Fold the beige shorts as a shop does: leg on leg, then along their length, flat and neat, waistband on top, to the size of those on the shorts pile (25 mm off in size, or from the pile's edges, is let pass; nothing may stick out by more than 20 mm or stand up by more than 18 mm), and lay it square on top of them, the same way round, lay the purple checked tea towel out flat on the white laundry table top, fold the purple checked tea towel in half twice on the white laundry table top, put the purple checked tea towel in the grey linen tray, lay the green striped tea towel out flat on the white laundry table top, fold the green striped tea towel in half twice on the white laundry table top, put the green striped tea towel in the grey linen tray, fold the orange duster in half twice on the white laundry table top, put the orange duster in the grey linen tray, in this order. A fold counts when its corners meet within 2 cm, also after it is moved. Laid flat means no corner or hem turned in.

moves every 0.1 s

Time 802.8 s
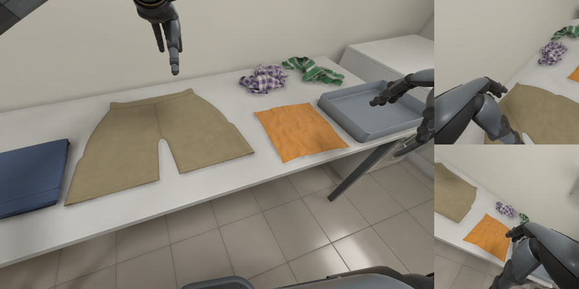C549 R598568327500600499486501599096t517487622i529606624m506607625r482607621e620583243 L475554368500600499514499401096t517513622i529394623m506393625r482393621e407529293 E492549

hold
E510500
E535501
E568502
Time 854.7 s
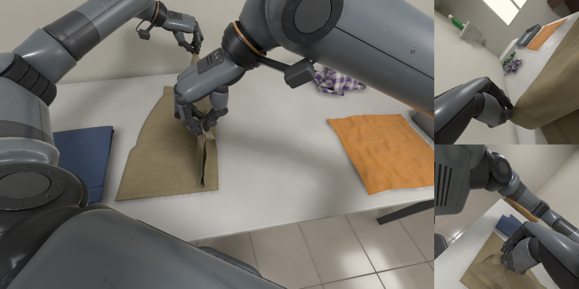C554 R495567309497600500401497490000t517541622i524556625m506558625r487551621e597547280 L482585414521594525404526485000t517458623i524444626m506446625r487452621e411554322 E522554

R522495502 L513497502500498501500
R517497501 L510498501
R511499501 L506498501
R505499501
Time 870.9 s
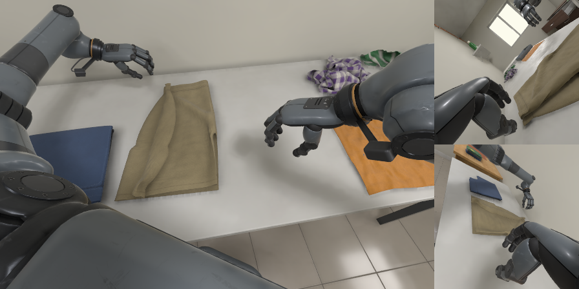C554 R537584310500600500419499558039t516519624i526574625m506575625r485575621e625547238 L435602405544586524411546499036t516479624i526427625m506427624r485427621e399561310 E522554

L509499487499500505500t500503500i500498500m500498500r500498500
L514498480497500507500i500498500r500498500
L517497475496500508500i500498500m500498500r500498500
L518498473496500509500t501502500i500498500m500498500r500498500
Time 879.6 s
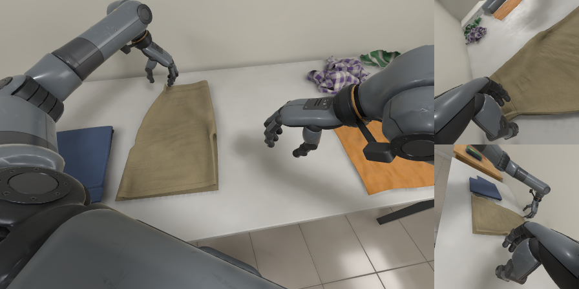C554 R537585310500600500419500558039t516519624i526574625m506575625r485575621e625547238 L449611405475597502404475484047t517485624i526422625m506421625r485421621e409563319 E522554

L500521517
L499521512
L499514508
L499507503
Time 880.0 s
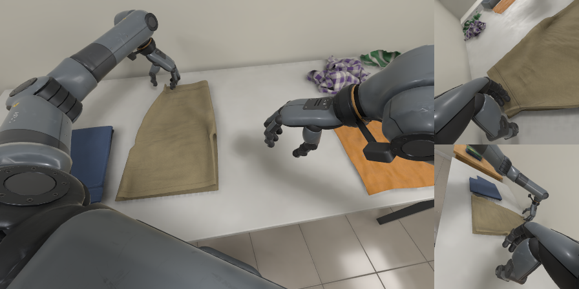C554 R537585310500600500419500558039t516519624i526574625m506575625r485575621e625547238 L449618410475597502404475484047t517485624i526422625m506421625r485421621e416566322 E522554

hold
L500500500
hold
L500500500
L497500499
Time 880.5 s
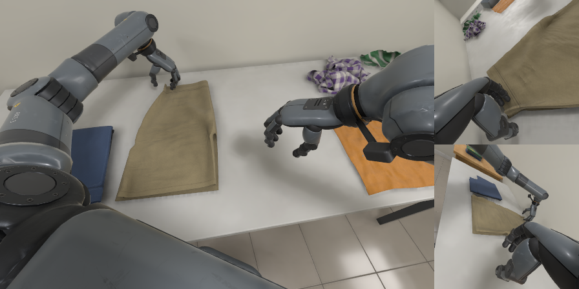C554 R537585310500600500419500558039t516519624i526574625m506575625r485575621e625547238 L449619410475597503404475484047t517485624i526422625m506421625r485421621e416566322 E522554

L494500499
L490500498500499499500
L487501498
L487501498
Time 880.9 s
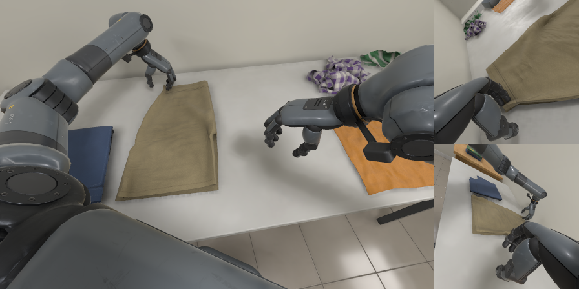C554 R537585310500600500419500558039t516519624i526574625m506575625r485575621e625547238 L444619409475597503404476483047t517485624i526422625m506421625r485421621e414566321 E522554

L489501498
L492501498
L495501499
L497500499
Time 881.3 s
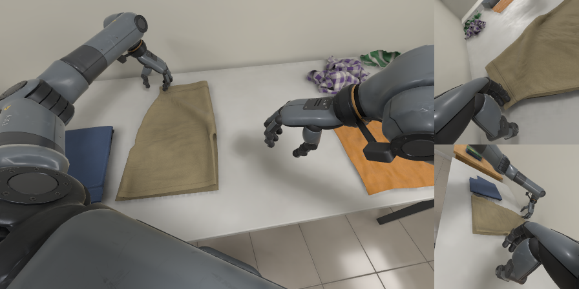C554 R537585310500600500419500558039t516519624i526574625m506575625r485575621e625547238 L441619409476597503404476483047t517485624i526422625m506421625r485421621e412566320 E522554

hold
L500500500
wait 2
L500501500
L500503500
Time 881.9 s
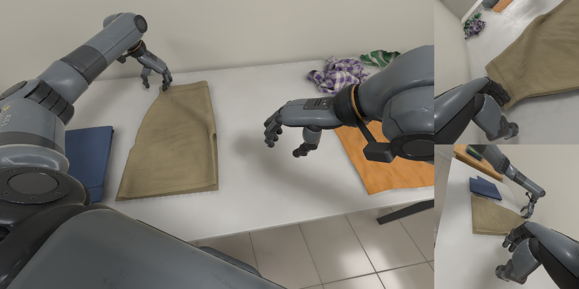C554 R537585310500600500419500558039t516519624i526574625m506575625r485575621e625547238 L441620409475597503404476483047t517485624i526422625m506421625r485421621e412566320 E522554

L500504500
L500503500
L500503500
L500504499
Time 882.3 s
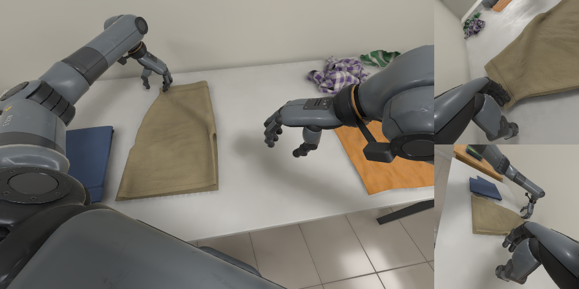C554 R537585310500600500419499558039t516519624i526574625m506575625r485575621e625547238 L441621409476597503404476483046t517485624i526422625m506421625r485421621e412567320 E522554

L500505499i500499500
L500500500
hold
hold
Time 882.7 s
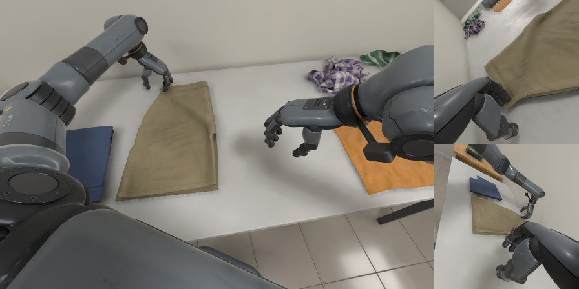C554 R537585310500600500419499558039t516519624i526574625m506575625r485575621e625547238 L441621409476597503404477483046t517485624i526422625m506422625r485421621e412567320 E522554

hold
Li500498500
hold
L499500500
L499493498
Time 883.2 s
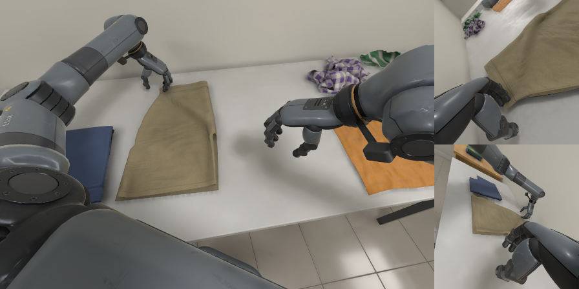C554 R537585310500600500419500558039t516519624i526574625m506575625r485575621e625547238 L441621409476597502404476483047t517485624i526421624m506422625r485421621e412567320 E522554

L498484496
L498476493501498500500
L498472491501497499500t500499500i500501500m500501500r500501500
L499474491500494497500i500502500
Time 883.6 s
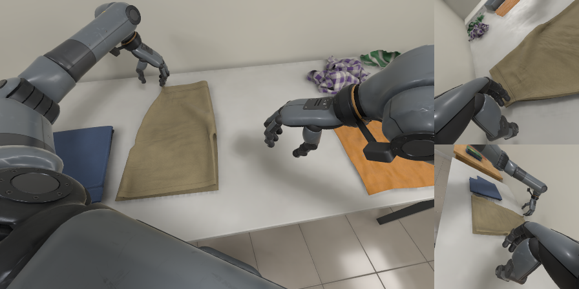C554 R537585310500600500419500558039t516519624i526574625m506575625r485575621e625547238 L440610406477597503405478479047t517485624i526421625m506422625r485422621e407563318 E522554

L501479492500490495500
L501484492501488494500
L501484492501487494500t500499500i500501500m500501500r500501500
L502485491501487493500
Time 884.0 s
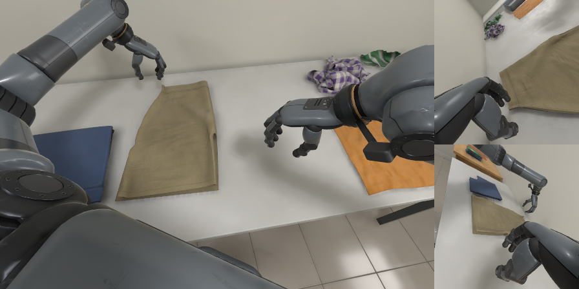C554 R537585310500600500419500558039t516519624i526574625m506575625r485575621e625547238 L441603402485599500409486462045t517484624i526423625m506423625r485422621e400560312 E522554

L502487491501488493500t500499500i500501500r500501500
L502490492501488494500t500496500i500502500m500501500r500501500
L504492493501488494500t500499500i500501500e487489485
L505494493501489495500t500497500i500502500m500501500
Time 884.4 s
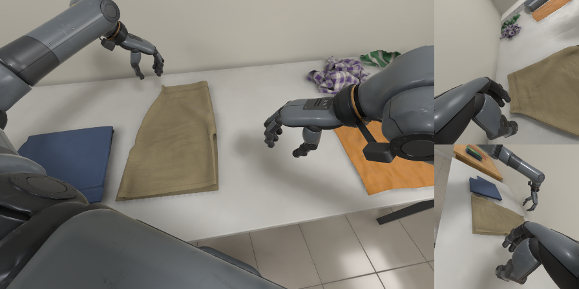C554 R537585310500600500419500558039t516519624i526574625m506575625r485575621e625547238 L443599399493600500415494447041t517482624i526424625m506424625r485423621e394557305 E522554

L504496494501490495500t500501500i500501500
L503498495501493496500i500500501
L503499497500495497500i500499500
hold
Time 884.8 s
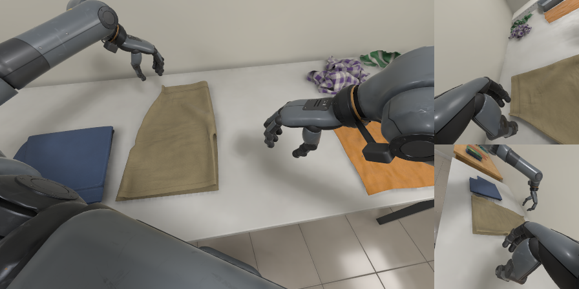C554 R537585310500600500419500558039t516519624i526574625m506575625r485575621e625547238 L445598397500600500422500437042t517482624i526424625m506424625r485423621e391554301 E522554

hold
L500500500
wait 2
L501500500
L502500500 B500500502
R499500501 L502500500 B500500504
